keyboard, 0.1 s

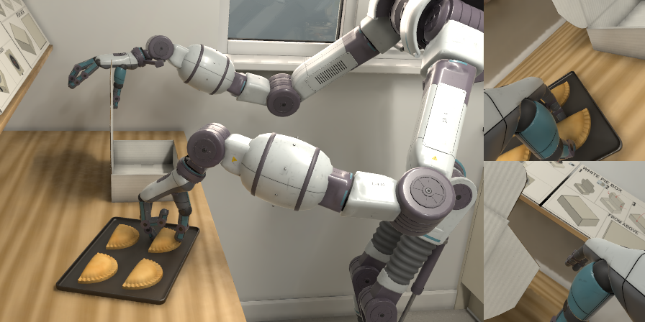R -432 455 1774, -45 88 -17, -83 -48 -28, 119, tips 21 -14 152, 30 130 154, 6 130 154. L -135 621 1186, 8 100 -1, 99 -8 -14, 23, tips 21 -28 153, 22 -87 154, 9 -54 89. Base. Camera 1507, 2 34 94, 100 -6 0

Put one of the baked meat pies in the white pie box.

L> x17
